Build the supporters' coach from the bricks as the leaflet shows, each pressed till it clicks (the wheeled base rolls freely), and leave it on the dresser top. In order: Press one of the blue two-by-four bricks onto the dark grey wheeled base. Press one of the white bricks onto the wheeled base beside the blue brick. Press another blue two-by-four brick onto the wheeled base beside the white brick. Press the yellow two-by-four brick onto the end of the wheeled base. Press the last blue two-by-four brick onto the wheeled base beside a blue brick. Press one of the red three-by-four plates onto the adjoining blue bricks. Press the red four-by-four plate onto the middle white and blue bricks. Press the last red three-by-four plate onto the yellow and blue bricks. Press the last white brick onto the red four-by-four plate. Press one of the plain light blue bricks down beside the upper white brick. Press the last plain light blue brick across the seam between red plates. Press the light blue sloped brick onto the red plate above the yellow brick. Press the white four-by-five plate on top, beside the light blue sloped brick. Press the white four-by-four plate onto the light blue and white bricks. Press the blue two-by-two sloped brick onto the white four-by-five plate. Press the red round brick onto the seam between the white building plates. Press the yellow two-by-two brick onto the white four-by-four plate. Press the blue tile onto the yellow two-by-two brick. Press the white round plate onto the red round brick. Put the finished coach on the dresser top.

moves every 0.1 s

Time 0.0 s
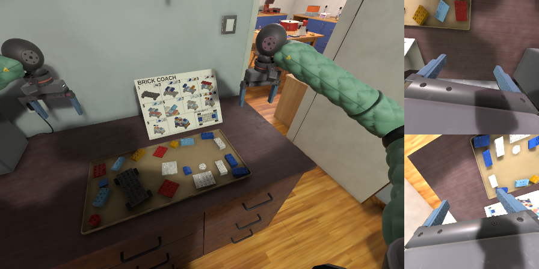C541 R552585395500600500402500480110e653582339 L368593387500600500402500480110e316564274

R500499499500500500460 L500498499
R500500498500500500460 L494496497
R500502496500500500460e500497501 L485492495
R497509489500501500460e506490497 L472489493
R495516481501502500500e511485493 L460487490
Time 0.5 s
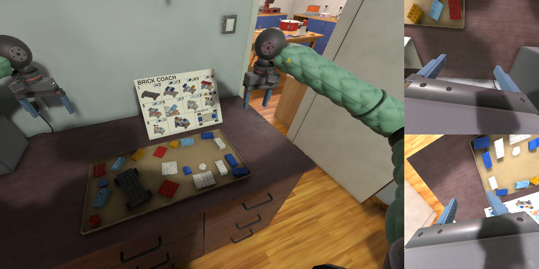C541 R551589391500600500402500481069e655579337 L359590385500600499402500480110e314563270

R492523473501502500500e513481491 L451489488
R490529467500502500500e512487491 L450494488
R489533465499503501500 L458497490
R489538464499503501500 L468499493
R490538466500503501500 L483498497
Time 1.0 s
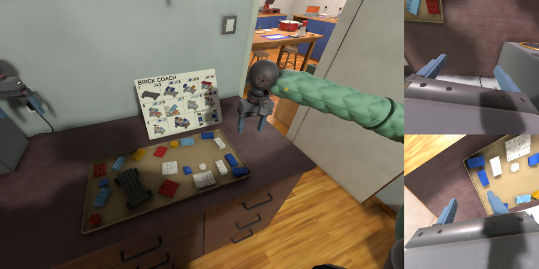C541 R546607374500600500401500486069e661576332 L337588380501600500402501480110e310561260

R491540466500503500500 L494498498
R492539470500503500500
R493540473
R495538480500501501500
R497535487
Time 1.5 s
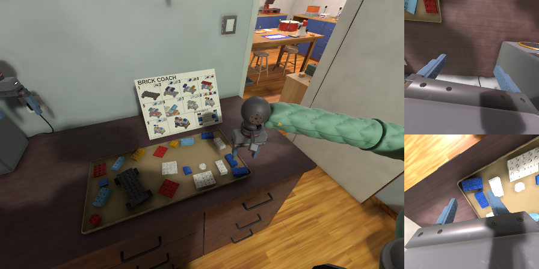C541 R541628361500600500401500489069e662584328 L336588380500600500402500480110e310560259

R499530493500501500500
R500524497
R500517499
R501510500
R501504500
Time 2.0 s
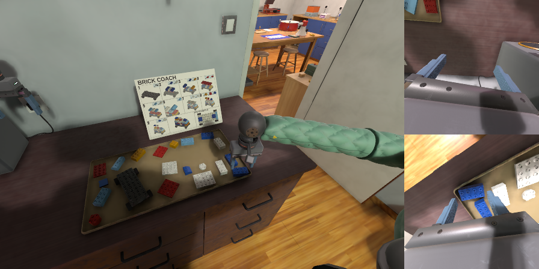C541 R541638360500600500400500490069e662589326 L336588380500600500402500480110e310560259

R501500499
hold
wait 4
R502498499 L502497499
L503496499
hold
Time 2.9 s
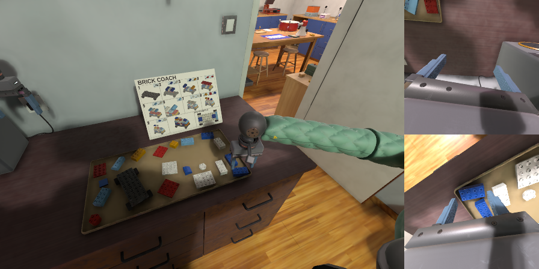C541 R541638360500600500400500490069e662589326 L337588380500600500402500480110e310560259

hold
hold
R500502499
R500505499
R501507500
R501507500
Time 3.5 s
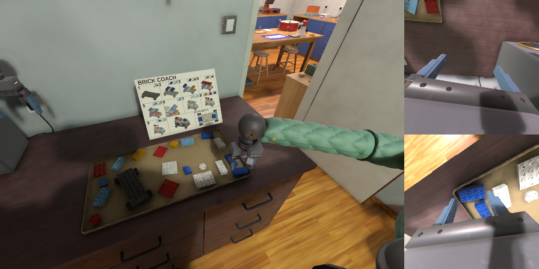C541 R541641360500600500400500490069e662590326 L337588380500600500402500480110e310560259

R501507499
R501506499
R501503499
hold
hold
R501499500500500501490
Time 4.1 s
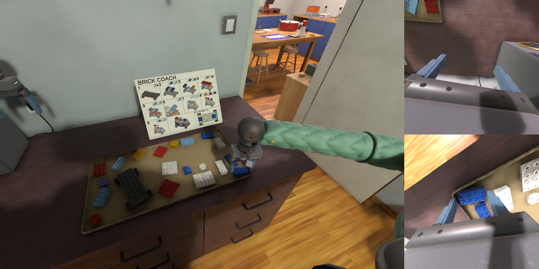C541 R541643360500600500400500490069e662591325 L337588380500600500402500480110e310560259

hold
hold
hold
hold
R501501499
R501502499501500500460
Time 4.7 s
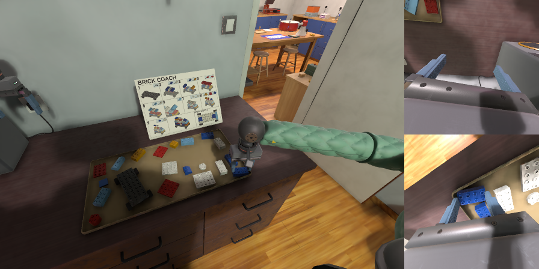C541 R541644360500600500400500490059e662591325 L337588380500600500402500480110e310560259

R501501499501500500460
R501500499500500500460
R501500499500500500490
R501498499500500500490
R500490499500500500490
R498479499
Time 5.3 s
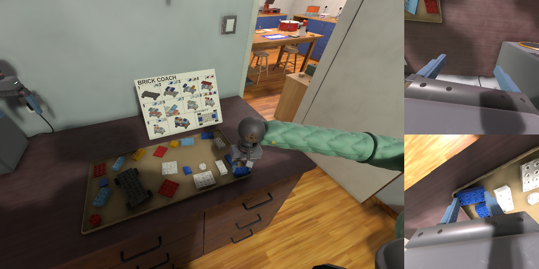C541 R541643360500600501400500490056e662590325 L337588380500600500402500480110e310560259

R490468497500498500500
R479462494500496500500e481497525
R466465491500495500500e467502536
R457473489500493500500 L500499499
R451485487500492500500
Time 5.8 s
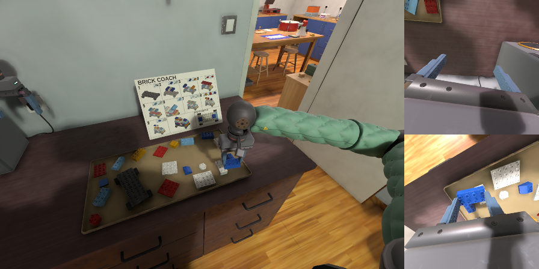C541 R529627358500600501401500484056e650590339 L337588380500600500402500480110e310560260

R447494486500492500500
R447498486500491500500e446500541
R448499486500491501500e447492538
R448498486500491501500e446487536
R449499486500492501500e444491532
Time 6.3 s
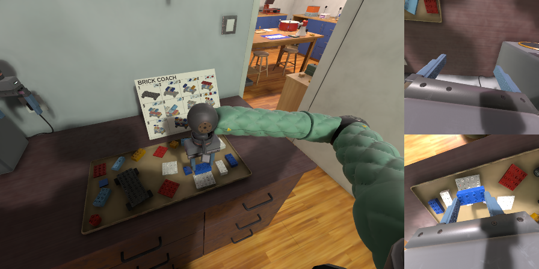C541 R498625350500600501406500466056e621590360 L337588380500600500402500480110e310560259

R448498487500492500500
R447499486499491500500e439494526 L502498499
R446499486500491501500e440484524
R447499486500491501500e441489519
R448502486500491501500
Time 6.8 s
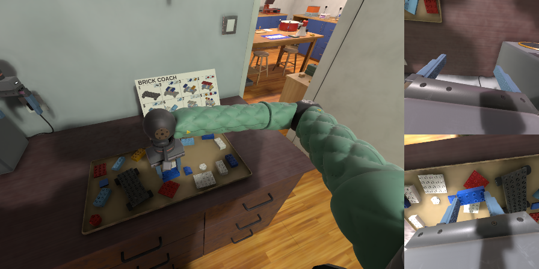C541 R469625343500600500412500452056e589585374 L337588380500600500402500480110e311560259

R449505487500491501500
R450507487500492501500
R454508488500493501500
R464508490501494501500
R476507493501496500500
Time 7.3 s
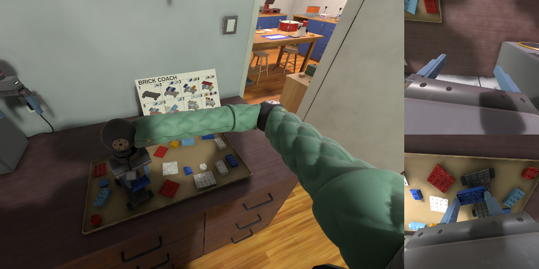C541 R444630337500600500420500440056e563588377 L338588380500600500402500480110e311560259

R488505496500498500500
R496502498500499501500
hold
hold
hold
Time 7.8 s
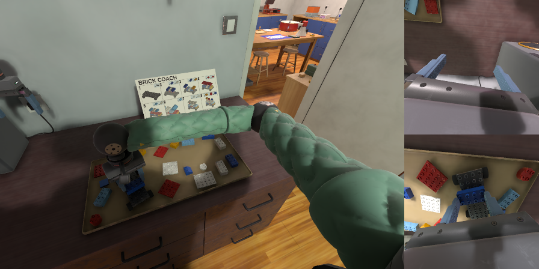C541 R440632336499600501422500438056e559588377 L338588380500600500402500480110e311560259

hold
hold
hold
R500498497
R500497496
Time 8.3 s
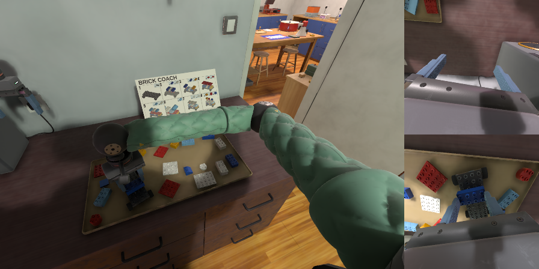C541 R440631336500600500422500438056e558588377 L338588380500600500402500480110e311560259

R500497496
hold
hold
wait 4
R501500499
R501503499
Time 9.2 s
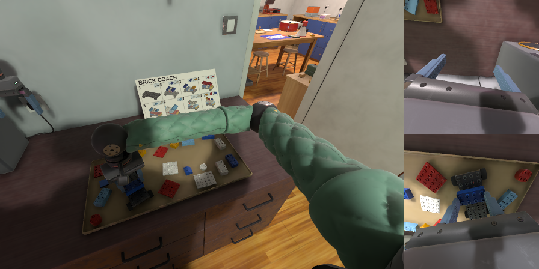C541 R440632335500600500422500438056e558588377 L338588380500600500402500480110e311560259

R501505499
R501505500
R501506500
R501506499
R501505499500500500500
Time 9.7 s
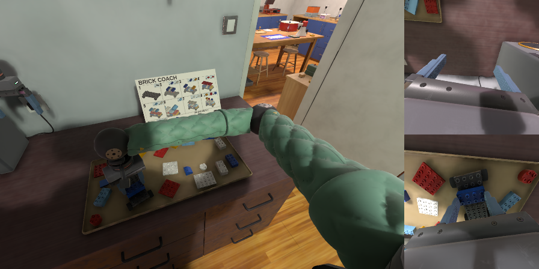C541 R440635335500600500422500438056e558590376 L338588380500600500402500480110e311560259

R501505499
R501506499
R501508499
R501509500
R501510500
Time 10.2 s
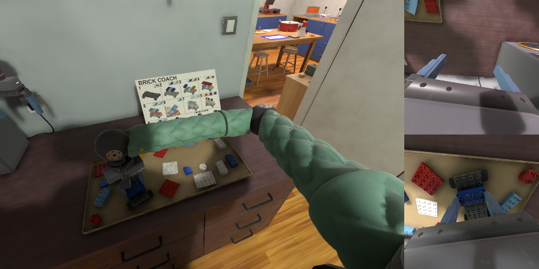C541 R439636336499600501422500438057e558591376 L337588380500600500402500480110e311560260

hold
R501508499
hold
hold
R501502499
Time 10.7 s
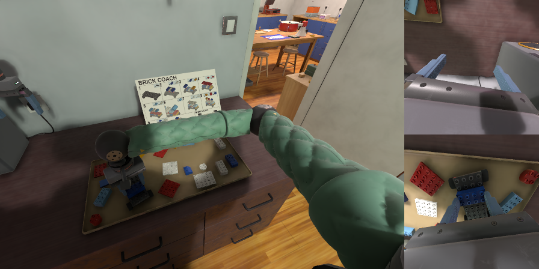C541 R439637335500600501422500438056e558591376 L338588380500600500402500480110e311560260

R501498499500500500510
R501497499500500500509
hold
hold
R502497499
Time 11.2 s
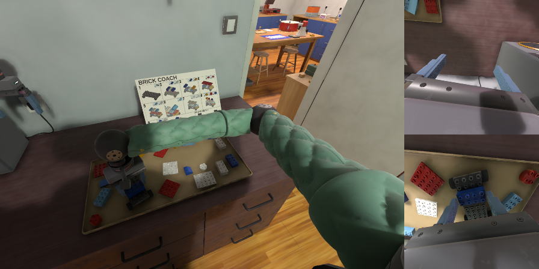C541 R440636335500600500422500438065e558591376 L338588380500600500402500480110e311560259

R501491499
R502485500500501500500
R507485501500504500500
R515488504500509500510
R529493509500518500500
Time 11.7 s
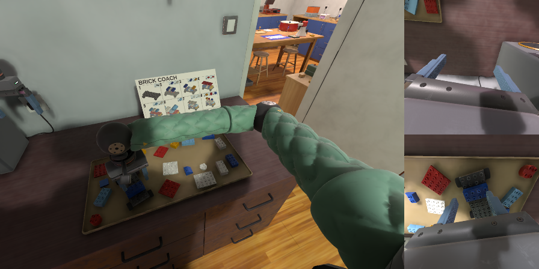C541 R444631337500600501416500446073e561588377 L338588380500600500402500480110e312560259

R542497515500527500500
R549499517499532500500
R551499518499533500500
R552499519500534500500
R552499518500534500500
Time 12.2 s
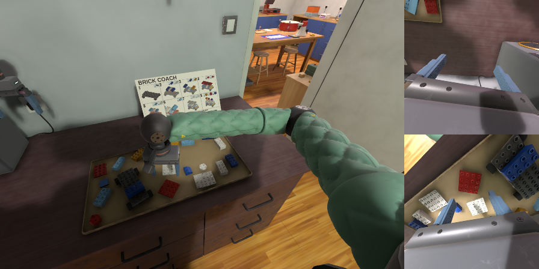C541 R470631346499600500400499505075e590590372 L337588380500600500402500480110e311560259

R552499518500534500500
R553499519500534499500
R552499519500534499500
R552499519500534500500
R553500519500535500500
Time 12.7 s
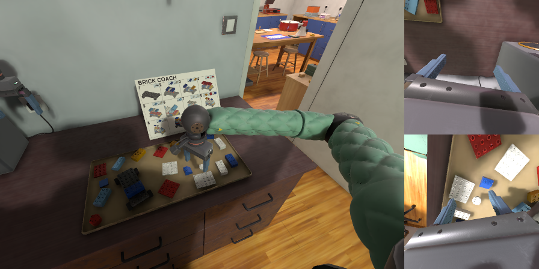C541 R498630357499600500423500564075e621590361 L337588380500600500402500480110e311560259

R552502518500534500500
R549504518500532500500
R544507515500528500500
R534509512500522499500
R523511508500515499500
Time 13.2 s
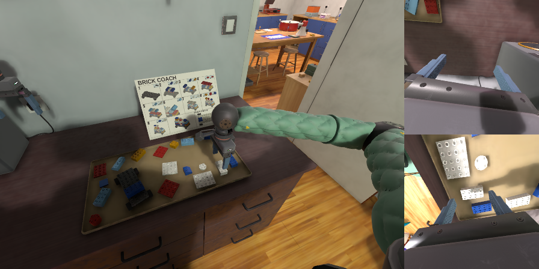C541 R520634365500600500465500594075e643589346 L337588380500600500402500480110e310560259

R511510504500507500500
R505509501
R502506499
R501504499
hold
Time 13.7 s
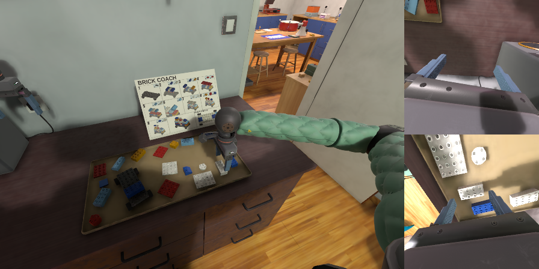C541 R522638366500600500468500595075e646590343 L337588380500600500402500480110e310560259

hold
hold
R500504498
R499510498
R500512499
R501510499
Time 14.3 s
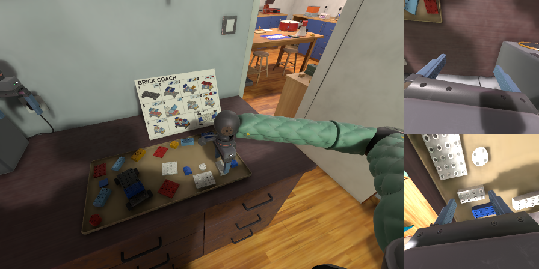C541 R521642366500600500468500595075e645592343 L337588380500600500402500480110e310560259

R501509499
R501510499
R501509499
R501509499
R501505500
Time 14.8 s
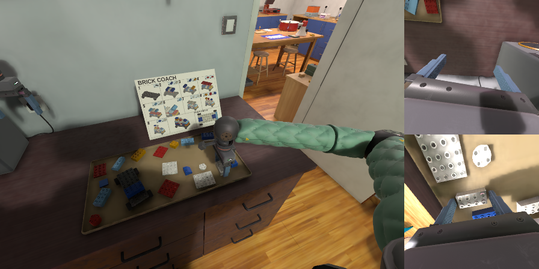C541 R521648365500600500468500595075e645594342 L337588380500600500402500480110e310560259

hold
hold
R501499499
R501499499501500500460
R501499499500500500460
R501499499500500500460
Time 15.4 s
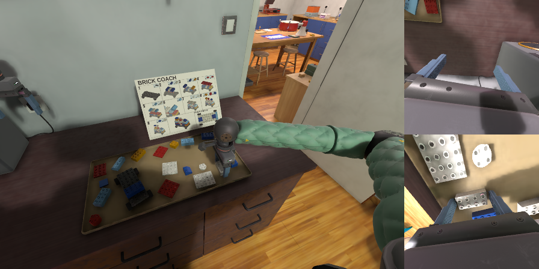C541 R521648365500600500468500595072e645594342 L337588380500600500402500480110e310560259

R501499499500500500460
R501499499500500500490
R501499500500500500490
R500498499500501500490
R496490498500502500500
R491481497500504500500
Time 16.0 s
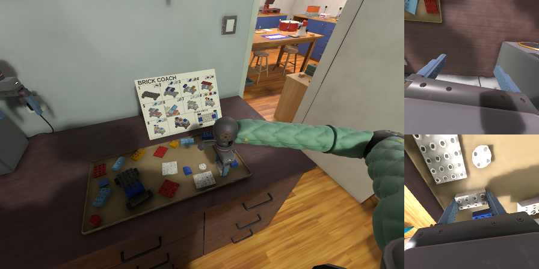C541 R520647365500600500469500595062e644594343 L337588380500600500402500480110e310560259

R480474494500508500500
R468469491500513500500
R460472488500516500500
R456478487500517500500
R453487486500519500500
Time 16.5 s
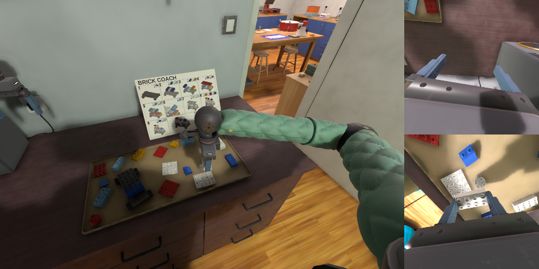C541 R503633361500600500493500600062e627596355 L337588380500600500402500480110e310560259

R452495486500520501500e449502527
R451499485500520501500e448495527
R451498486501520500500e447497524
R451499486500520500500e446491523
R451499486500520501500e445494519
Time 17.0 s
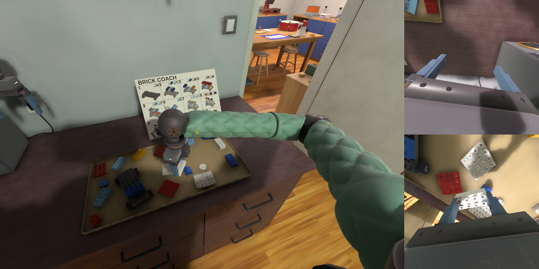C541 R476632353501600500531500595062e599594369 L337588380500600500402500480110e311560259

R451498486500520501500e446504513
R450498485500520501500e443499512
R451498486501520500500e445488513
R452498486501520501500e445497507
R455498487500518501500e449506502
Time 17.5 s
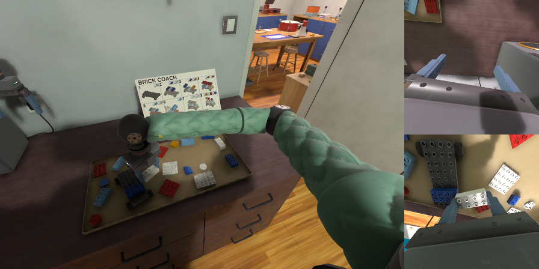C541 R449632346500600500563499577062e571592375 L337588380500600500402500480110e311560259

R459499488500517501500
R469499491500513500500
R479499493500509500500
R490500496
R497501498500501501500
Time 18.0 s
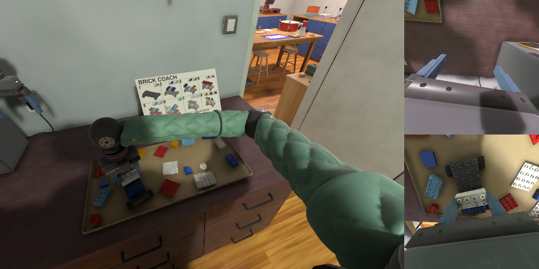C541 R435632343501600500578500562062e555594375 L338588380500600500402500480110e312560259

hold
hold
hold
hold
hold
hold
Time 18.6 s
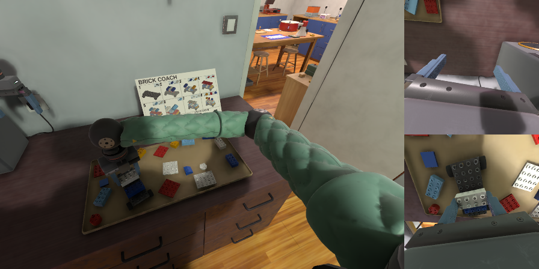C541 R434633342500600500578500562062e554595375 L338588380500600500402500480110e311560259

R502500499
R502503498
R501505498
R501505499
R501505498
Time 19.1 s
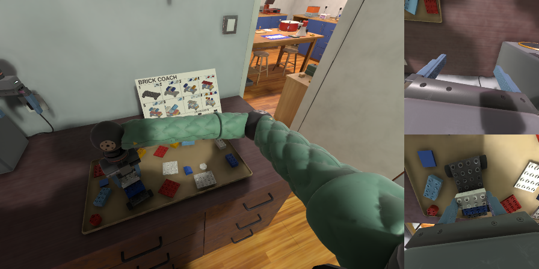C541 R434635342500600500578500562062e555596374 L338588380500600500402500480110e311560259

R503506497
R503506497
R502505498
R501505499
R501505500
